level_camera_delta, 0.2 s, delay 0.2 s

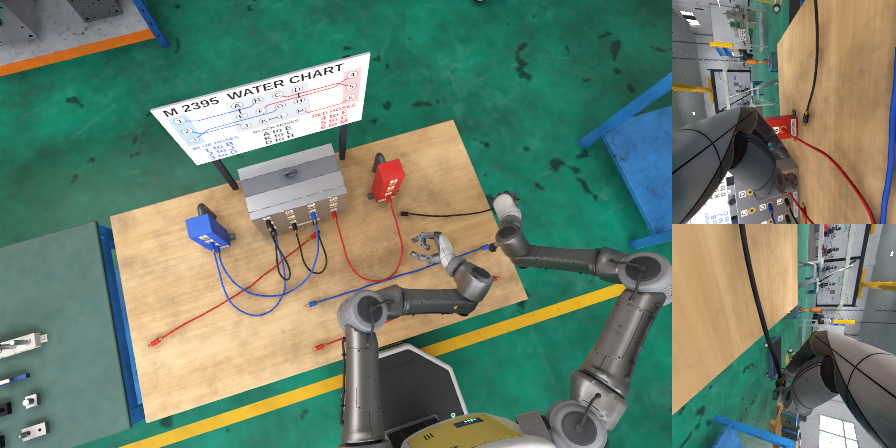R 615 1299 402, 69 64 35, -45 0 89, 0, tips 17 42 133, 16 67 136, 7 49 68, -11 46 60. L 261 1234 234, -76 64 11, -15 -1 -99, 14, tips 15 -29 134, 16 -72 135, 6 -46 80, -11 -44 71. Base. Camera 1350, 1 97 24, 100 -1 0

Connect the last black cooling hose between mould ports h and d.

R491507529500468501500t506539479i511452471m500500500r500499501 L533542512501492499499t500500500i500500500m500500500r500500500 B500500500
